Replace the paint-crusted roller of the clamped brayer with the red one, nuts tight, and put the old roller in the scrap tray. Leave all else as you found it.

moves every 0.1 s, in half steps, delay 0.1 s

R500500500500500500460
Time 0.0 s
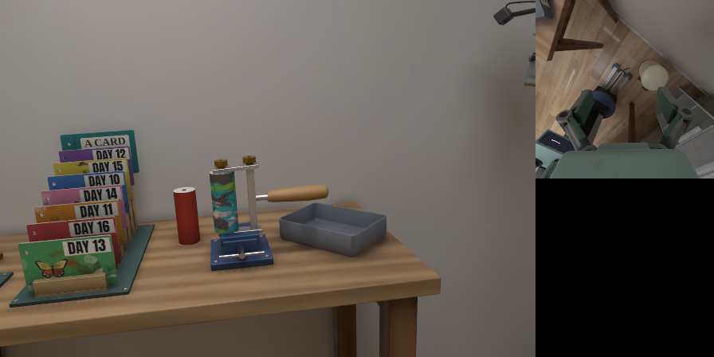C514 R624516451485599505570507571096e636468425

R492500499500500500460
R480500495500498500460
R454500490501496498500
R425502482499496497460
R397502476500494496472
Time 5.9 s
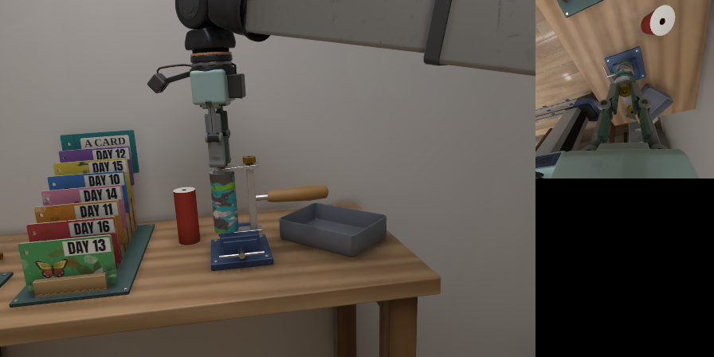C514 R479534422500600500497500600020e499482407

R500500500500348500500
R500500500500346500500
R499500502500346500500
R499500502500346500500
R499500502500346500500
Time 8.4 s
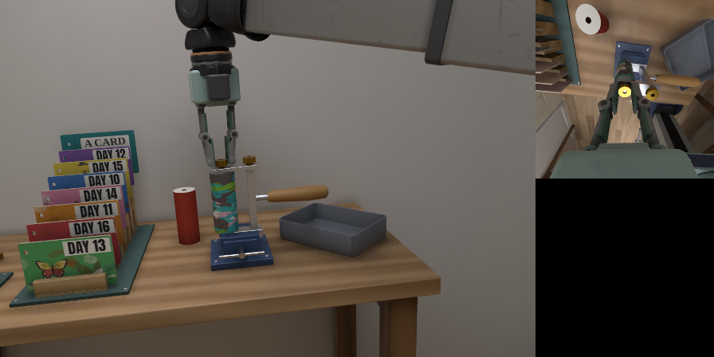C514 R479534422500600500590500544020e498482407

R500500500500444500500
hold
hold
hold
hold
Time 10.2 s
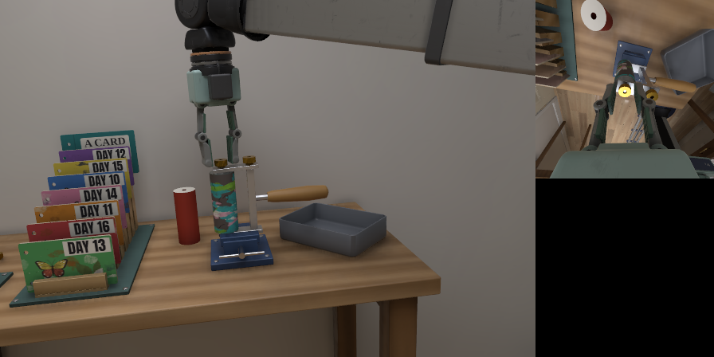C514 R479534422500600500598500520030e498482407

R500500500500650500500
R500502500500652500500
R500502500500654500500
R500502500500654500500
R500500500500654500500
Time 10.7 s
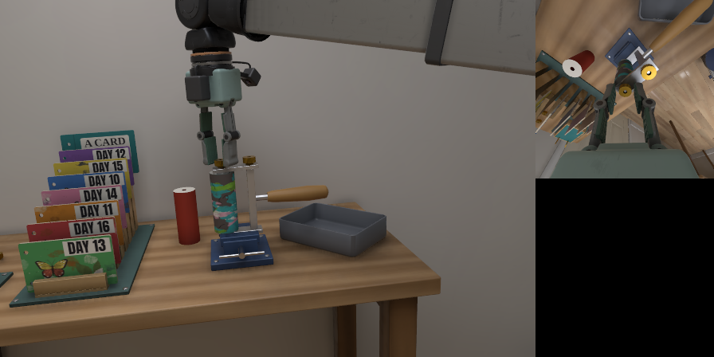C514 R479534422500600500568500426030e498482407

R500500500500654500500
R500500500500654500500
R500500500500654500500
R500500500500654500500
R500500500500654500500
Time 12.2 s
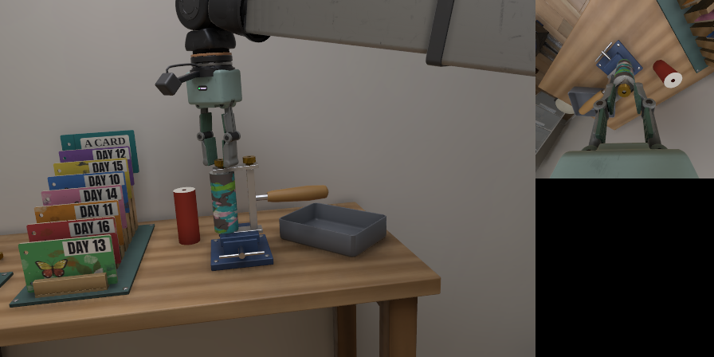C514 R479535422500600500431500572030e499482407

R500500500500654500500
R500500500500654500500
R500500500500644500500
R500500500500624500500
R500500500500592500500
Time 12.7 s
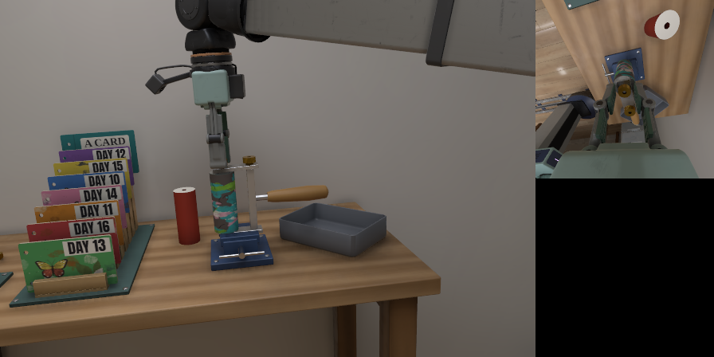C514 R479535422500600500523500597030e498482407

R500500500500556500500
hold
hold
hold
hold
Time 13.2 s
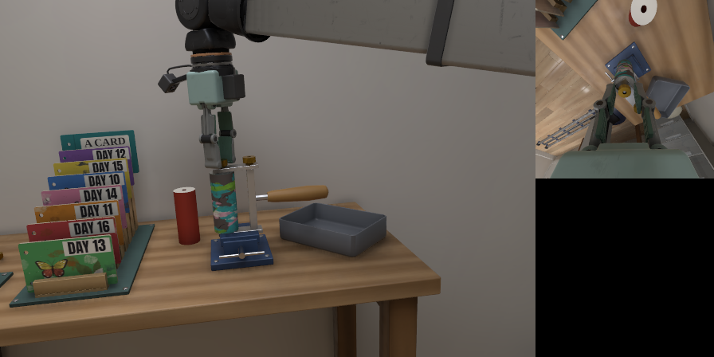C514 R479535422500600500546500589030e498482407

hold
R500500500500500500470
hold
hold
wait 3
R500500500500486500500
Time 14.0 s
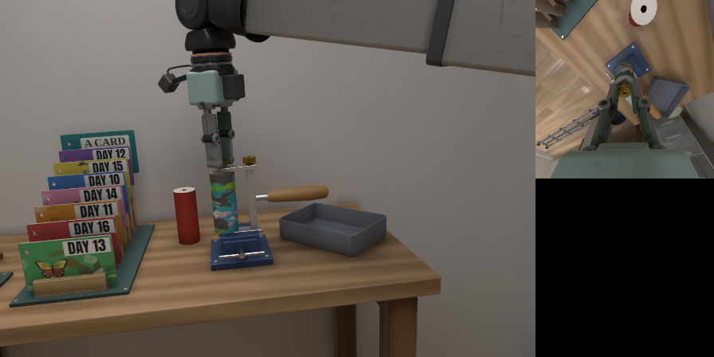C514 R479535422500600500546500589020e498482407

R500500500500460500500
R500500500500426500500
R500500500500392500500
R500500500500368500500
R500500500500354500500
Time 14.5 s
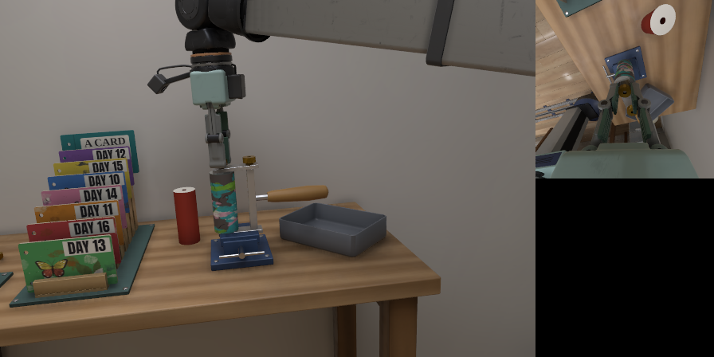C514 R479535422500600500498500600020e498482407

R500500500500348500500
R500500500500346500500
R500500500500346500500
R500500500500346500500
R499500502500346500500
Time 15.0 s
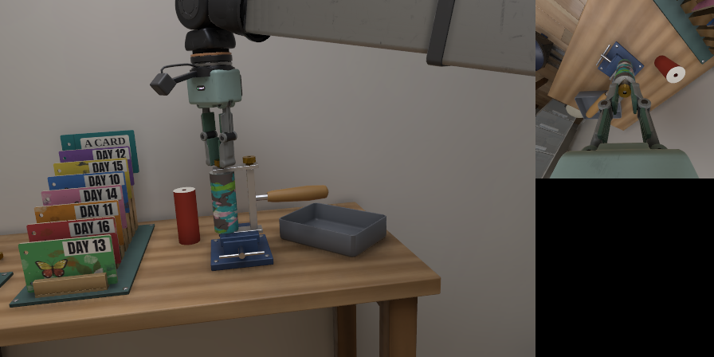C514 R479535422500600500413500549020e499482407

R499500502500346500500
R499500502500346500500
R499500502500346500500
R499500502500346500500
R499500502500346500500
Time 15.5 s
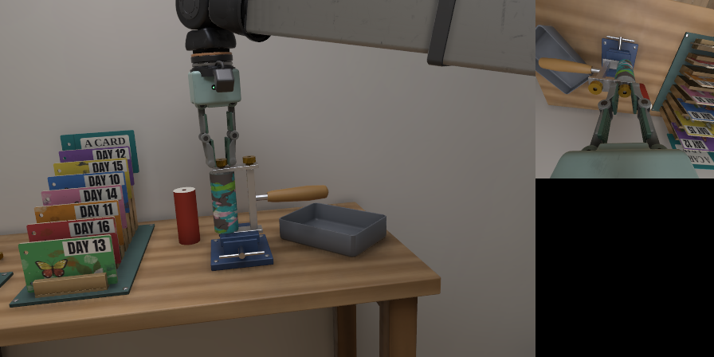C514 R479535422500600500413500450020e499482407

R499500502500344500500
R499500502500344500500
R499500502500346500500
R497500501500346500500
R497500501500346500500
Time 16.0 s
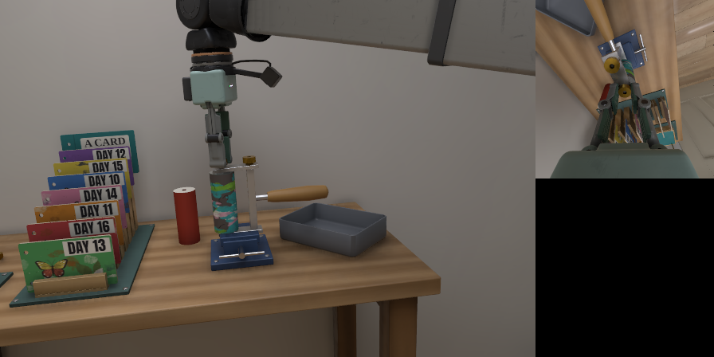C514 R480535422500600500499500400020e499482407

R498500499500346500500
R498500499500346500500
R498500499500346500500
R498500499500346500500
R498500499500346500500
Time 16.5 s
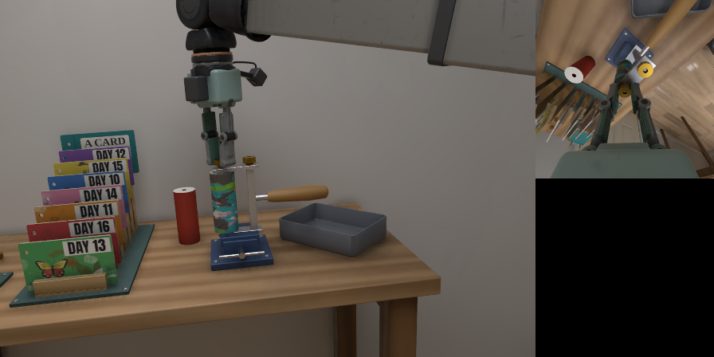C514 R479534422500600500586500448020e499482407

R500500500500344500500
R500500500500344500500
R500500500500356500500
R500500500500376500500
R500500500500408500500
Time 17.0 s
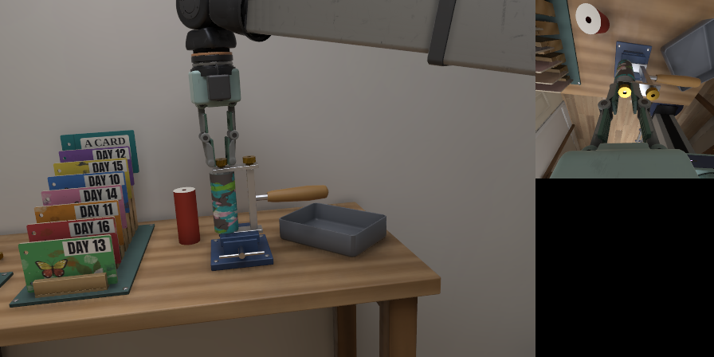C514 R479534422500600500593500537020e499482407

R500500500500444500500
hold
hold
hold
hold
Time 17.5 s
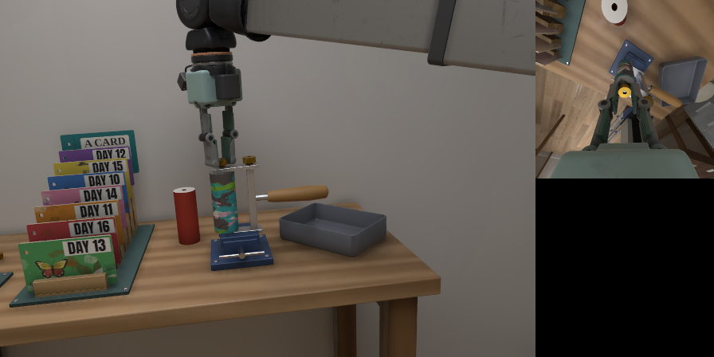C514 R479534422500600500577500564020e499482407

hold
R500500500500500500510
hold
hold
hold
R500500500500514500500
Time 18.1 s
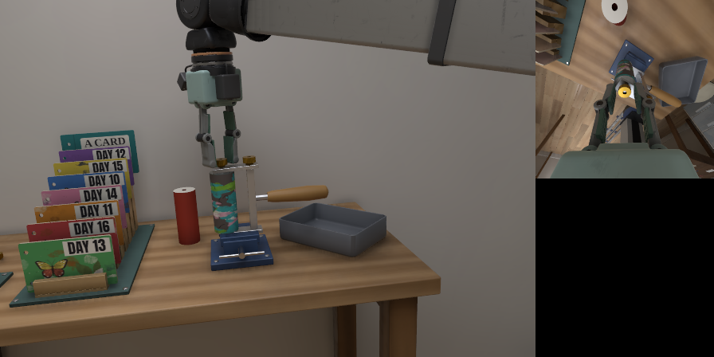C514 R479534422500600500577500564030e499482407

R500500500500540500500
R500500500500574500500
R500500500500608500500
R500500500500632500500
R500502500500646500500
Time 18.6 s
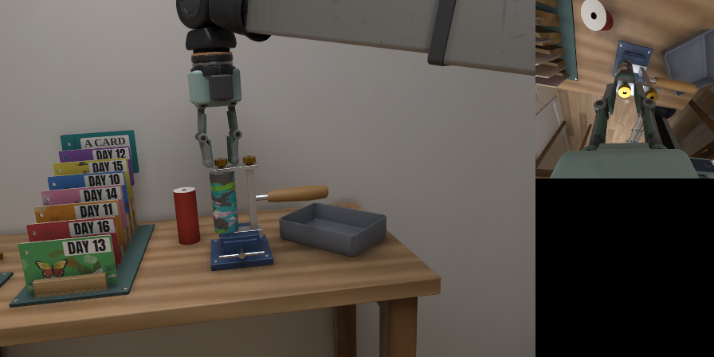C514 R479534422500600500596500529030e499482407

R500502500500652500500
R500502500500654500500
R500500500500654500500
R500500500500654500500
R500500500500654500500
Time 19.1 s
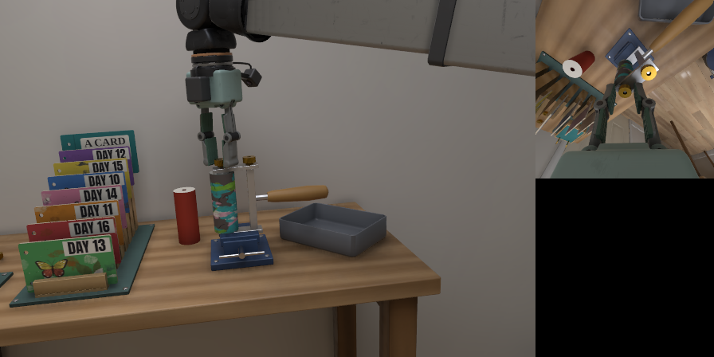C514 R479535422500600500567500426030e499482407

R500500500500654500500
R500500500500654500500
R500500500500654500500
R500500500500654500500
R500500500500654500500
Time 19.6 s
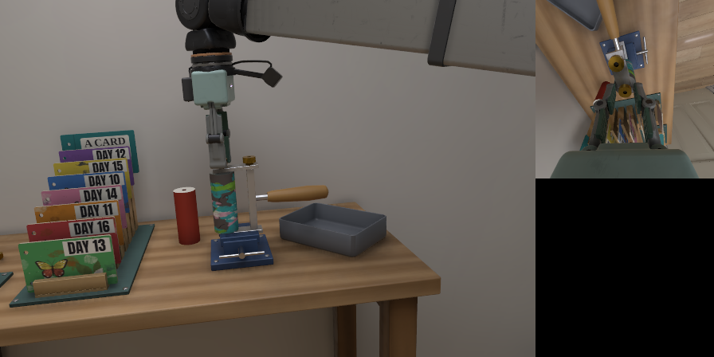C514 R479535422500600500471500404030e499482407

R500500500500654500500
R500500500500654500500
R500500500500654500500
R500500500500654500500
R500500500500654500500
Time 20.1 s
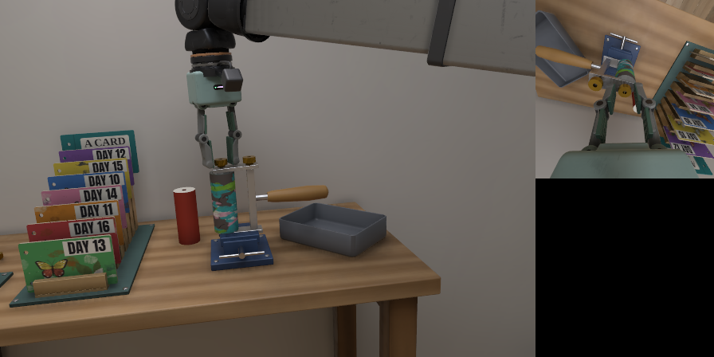C514 R479535422500600500403500477030e498482407

R500500500500654500500
R500500500502654501500
R500500500502654501500
R500500500502654501500
R501500498500654500500
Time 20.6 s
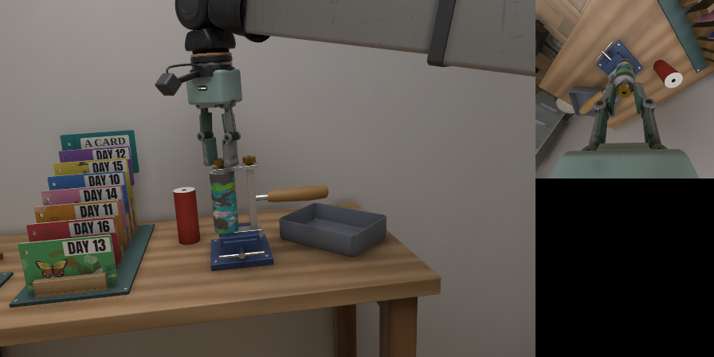C514 R479535422500600500431500572030e498482407

R500500500500654500500
R500500500500654500500
R500500500500644500500
R500502500500624500500
R500502500500592500500
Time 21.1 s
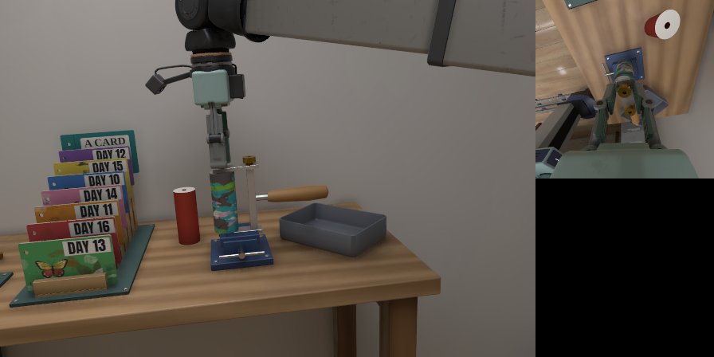C514 R479535422500600500522500597030e498482407

R500500500502556501500
R500500500
hold
hold
hold
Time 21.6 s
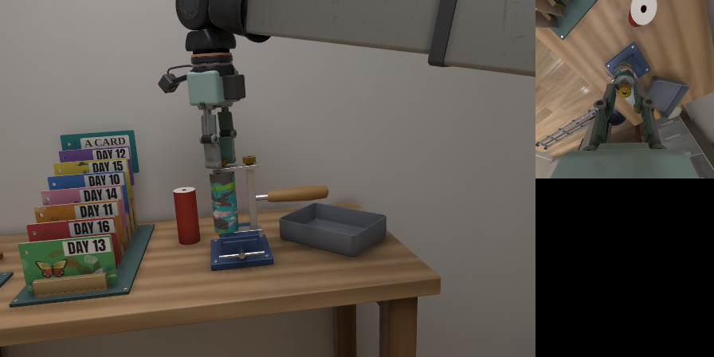C514 R479535422500600500545500589030e499482407

hold
R500500500500500500470
hold
hold
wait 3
R500500500500486500500
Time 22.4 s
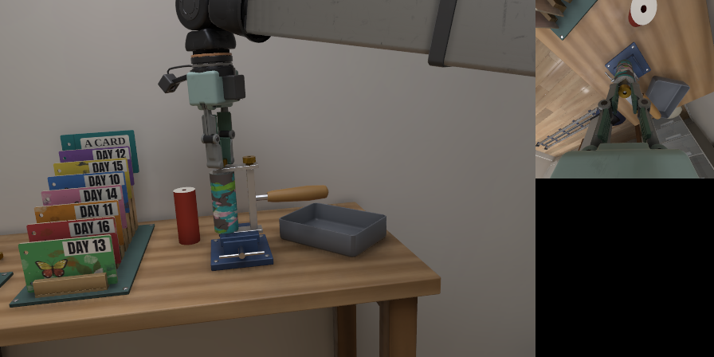C514 R479535422500600500545500589020e499482407

R500500500500460500500
R500500500500426500500
R500500500498392499500
R500500500498368499500
R500500500498354499500
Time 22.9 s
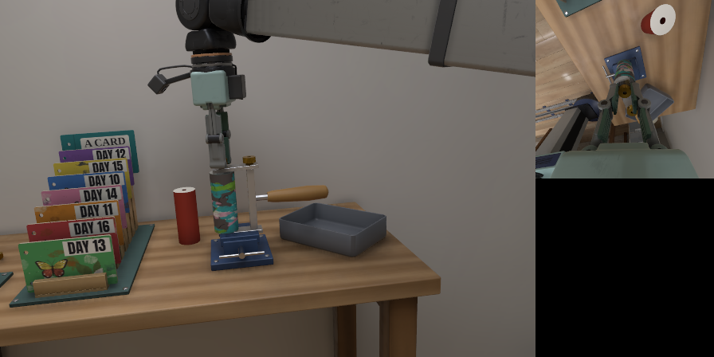C514 R479535422500600500497500600020e499482407

R500500500500348500500
R500500500500346500500
R500500500500346500500
R500500500500346500500
R500500500500346500500
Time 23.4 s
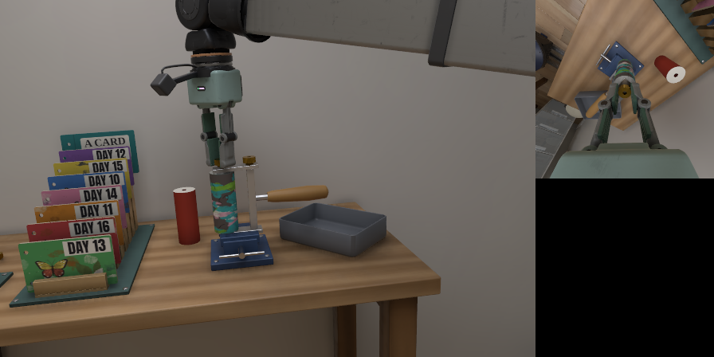C514 R479535422500600500413500549020e499482407

R500500500500346500500
R500500500500346500500
R500500500500346500500
R500500500500346500500
R500500500500346500500
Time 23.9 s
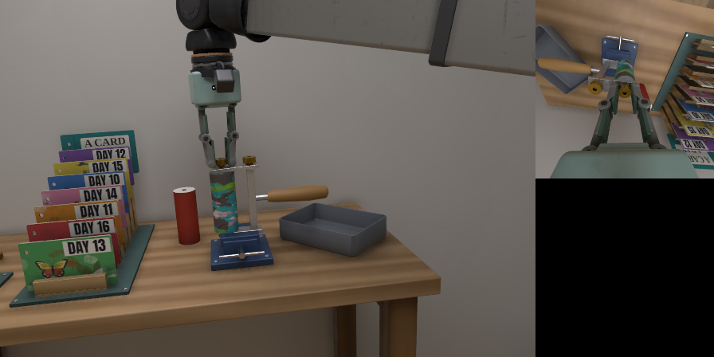C514 R479535422500600500413500450020e499482407

R500500500500346500500
R500500500500346500500
R500500500500346500500
R500500500500346500500
R500500500500344500500
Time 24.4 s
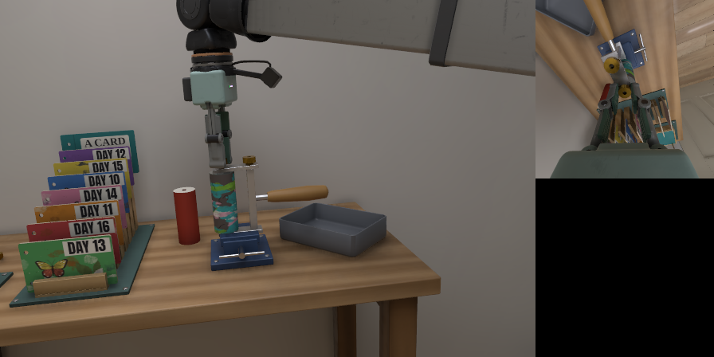C514 R479535422500600500499500400020e499482407

R500500500500344500500
R500500500500346500500
R500500500500346500500
R500500500500346500500
R500500500500346500500
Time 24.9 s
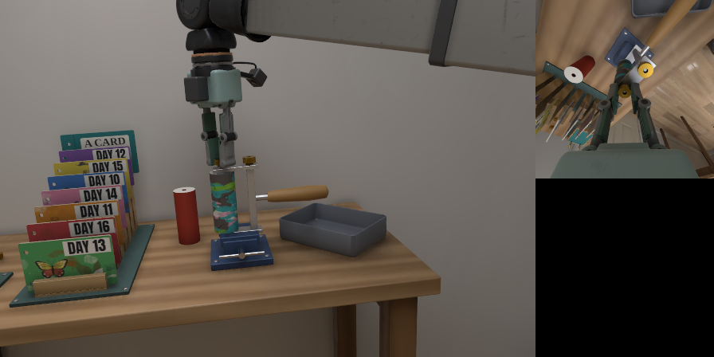C514 R479535422500600500580500440020e499482407

R500500500500346500500
R500500500500346500500
R500500500500356500500
R500500500500374500500
R500500500500408500500
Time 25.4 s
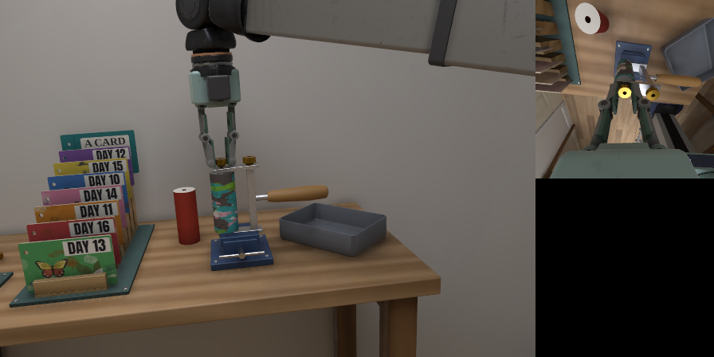C514 R479535422500600500593500536020e499482407

R500500500500444500500
hold
hold
hold
hold
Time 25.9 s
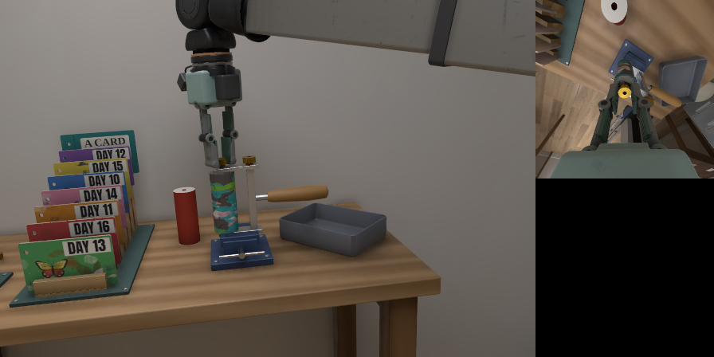C514 R479535422500600500577500564020e499482407

hold
R500500500500500500510
hold
hold
hold
R500500500500512500500
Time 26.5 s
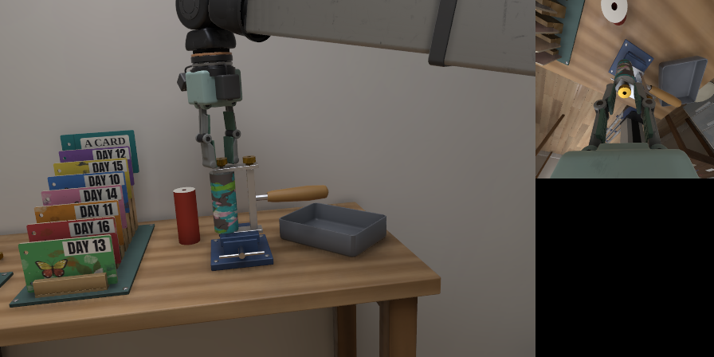C514 R479535422500600500577500564030e499482407

R500500500500532500500
R500500500500562500500
R500500500500594500500
R500500500500620500500
R500500500500634500500
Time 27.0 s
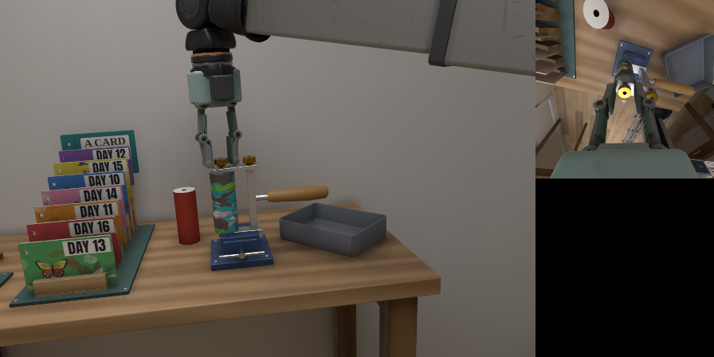C514 R479535422500600500594500534030e499482407

R500500500500638500500
R500500500500640500500
R500500500500640500500
R500500500500642500500
R500500500500630500500
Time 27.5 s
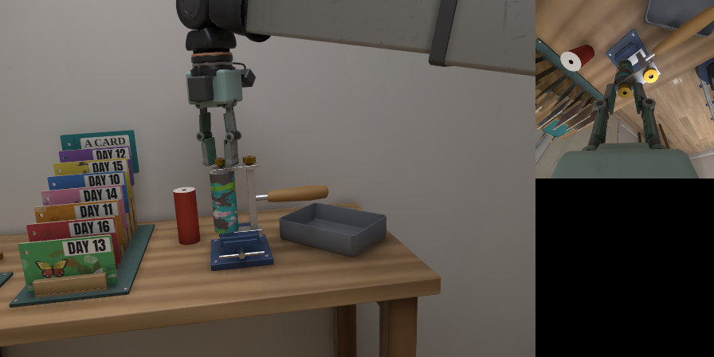C514 R479535422500600500578500437030e499482407

R500500500500610500500
R500500500500578500500
R500500500500546500500
hold
hold
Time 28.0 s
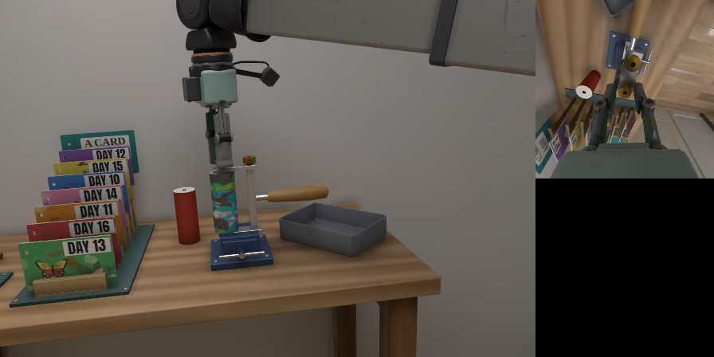C514 R479535422500600500536500407030e499482407

hold
hold
hold
R500500500500500500470
hold
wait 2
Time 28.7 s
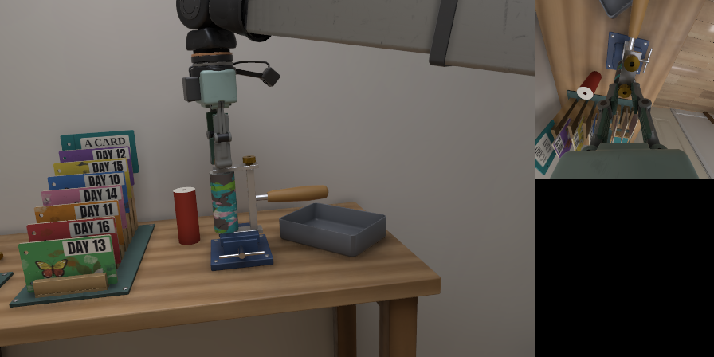C514 R479535422500600500535500406020e499482407

R500500500500488500500
R500500500500466500500
R500498500500432500500
R500498500500398500500
R500498500500370500500
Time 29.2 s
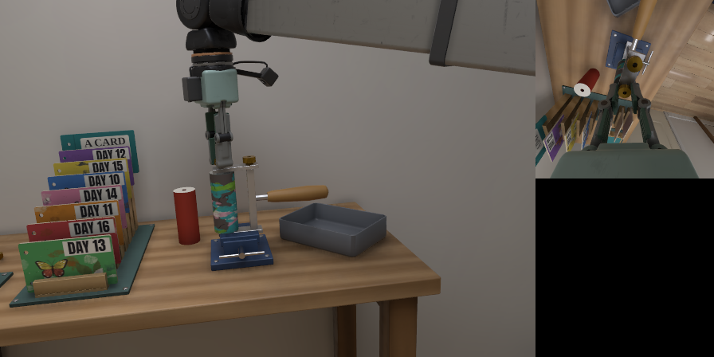C514 R479535422500600500554500416020e499482407

R500496500500356500500
R500496500500350500500
R500496500500348500500
R500496500500358500500
R500496500500380500500
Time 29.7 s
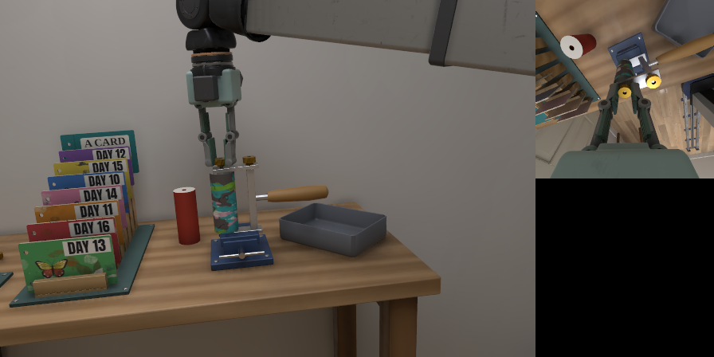C514 R479535422500600500600500497020e499482407

R500494500500414500500
R500494500500450500500
hold
hold
hold
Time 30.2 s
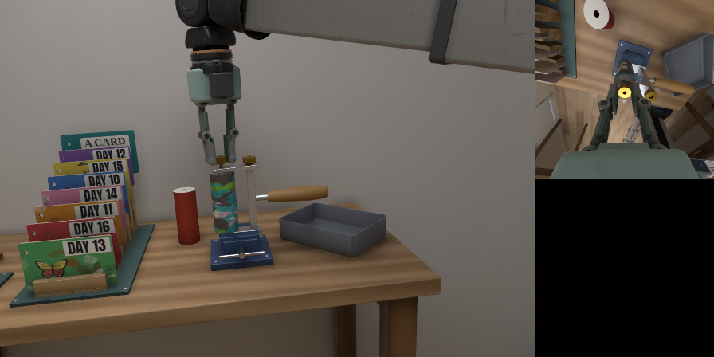C514 R479534422500600500590500543020e499481407

hold
hold
R500492500
R500480500
R499460497500510500500
R499442497500522500500
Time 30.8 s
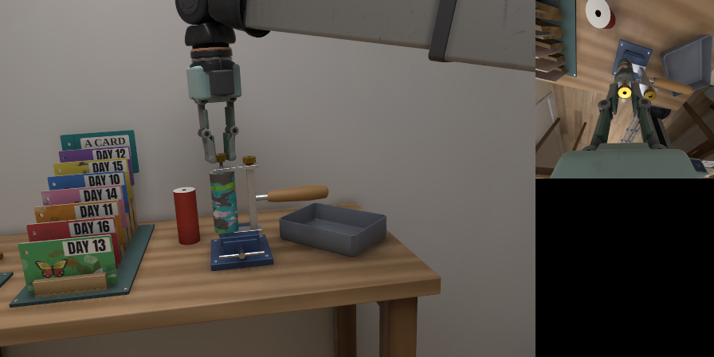C514 R479531422500600500591500542020e499479407

R496428494500534500500
R494420493500544500500
R492420490500548500500
R487422485500550500500
R483428479500550500500
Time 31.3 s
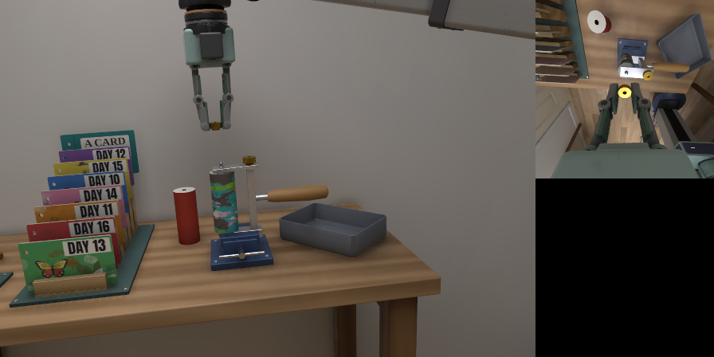C514 R478517421500600500599500516020e497466406

R479436473500552500500
R474446464500552500500
R469458457500552500500
R461478450500552500500
R458498446500550500500
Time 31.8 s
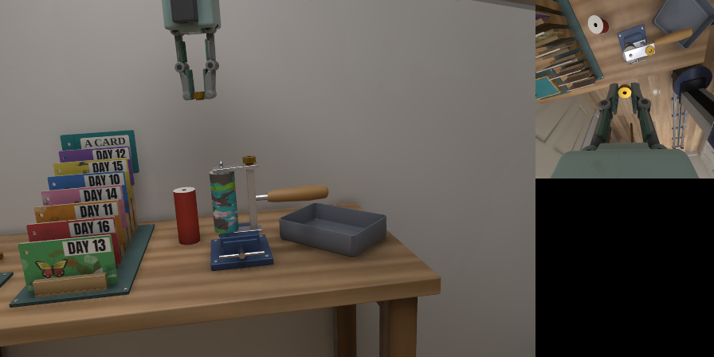C514 R473507414500600500598500481020e492457400

R461520450500550500500
R466538458500550500500
R474552466500552500500
R479562473500552500500
R485570480500552500500
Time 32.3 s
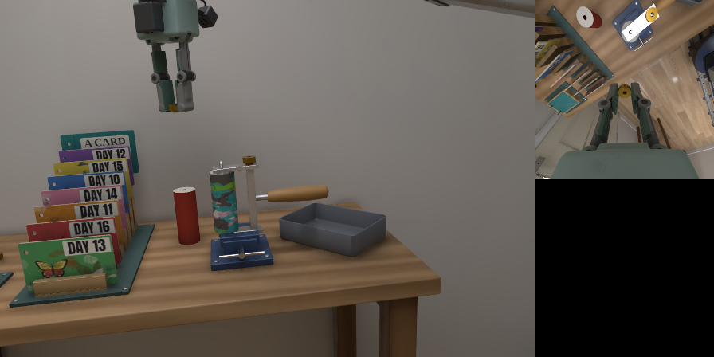C514 R466513405500600500586500448020e487463392

R489576486500550500500
R490582489500550500500
R493586492500550500500
R496588494500552500500
R497592497500552500500
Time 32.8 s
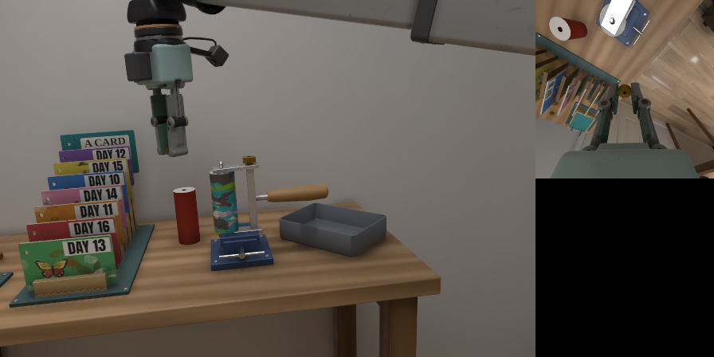C514 R465529403500600500563500422020e485477390

R499594497500552500500
R499594497500550500500
R499594497500550500500
R498594499499550502500
R500594500500552500500
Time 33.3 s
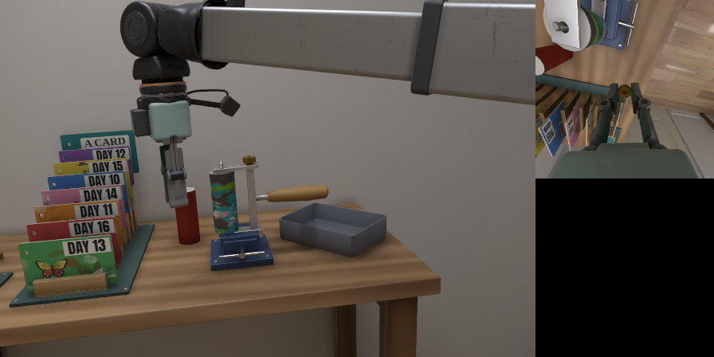C514 R464548403500600500533500405020e485494389

R500594500500552500500
R501594498500552500500
R499592497500550500500
R499586497500540500500
R498576499500528500500
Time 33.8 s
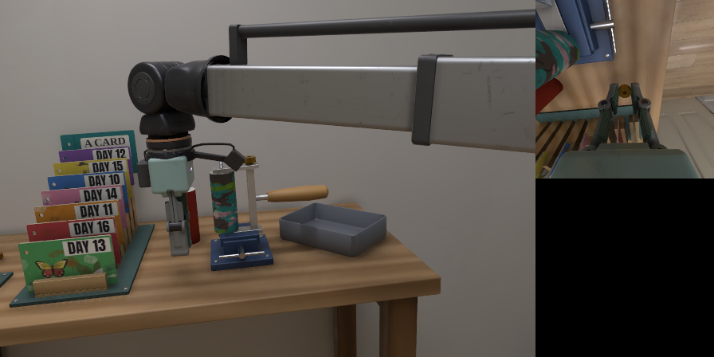C514 R464566403500600500499500400020e485510389

R500558500500516500500
R500540500
hold
R500510500
hold
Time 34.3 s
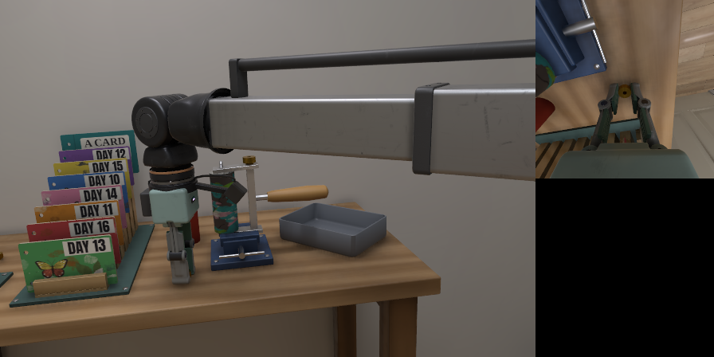C514 R464574402500600500492500400020e485517389

hold
R500504500500500500513
hold
hold
hold
R500496500
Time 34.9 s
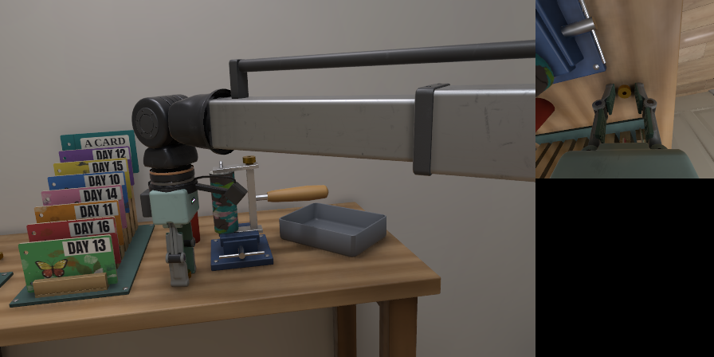C514 R464574402500600500492500400033e485517389

R500484500
R501462503500506500500
R505440504500518500500
R508424506500532500500
R510418507500542500500
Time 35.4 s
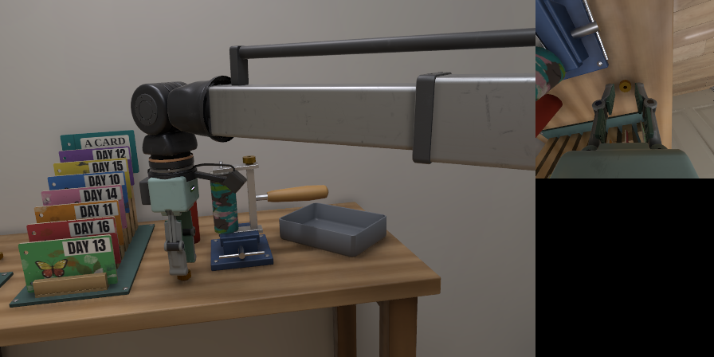C514 R465567403500600500484500401033e486511390

R510416507500548500500
R509416509500550500500
R511418509500552500500
R513416510500552500500
R515420511500552500500
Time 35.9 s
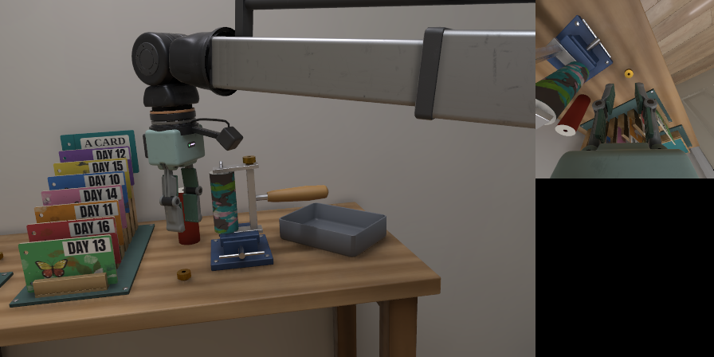C514 R467550405500600500453500412033e488496391

R517422512500552500500
R518426514500552500500
R521428516500550500500
R524434520500550500500
R527440523500550500500
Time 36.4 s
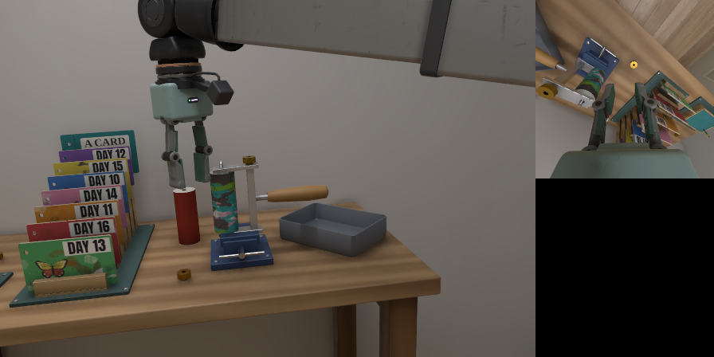C514 R470536407500600500425500434033e491483393

R534450526500552500500
R541462531500552500500
R551474538500552500500
R558484546500552500500
R563494550500552500500
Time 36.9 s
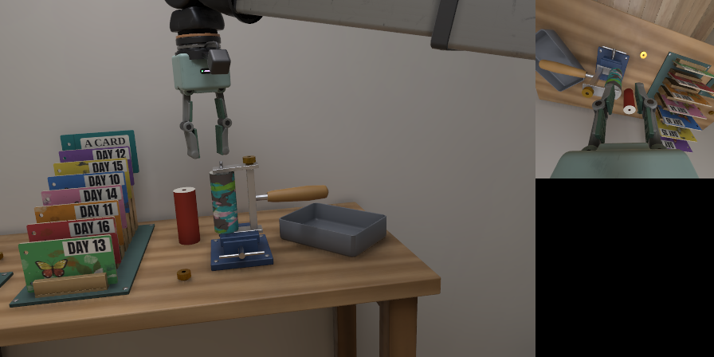C514 R479528414500600500407500464033e499476399

R565502551500552500500
R561512549500546500500
R550524540501538498500
R536532527501526498500
R519534515
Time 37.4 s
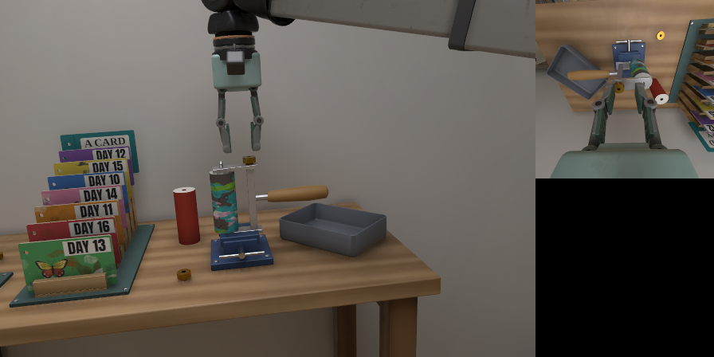C514 R490531423500600500400500493033e508479407

R510528507500506500500
hold
hold
R500504500
hold
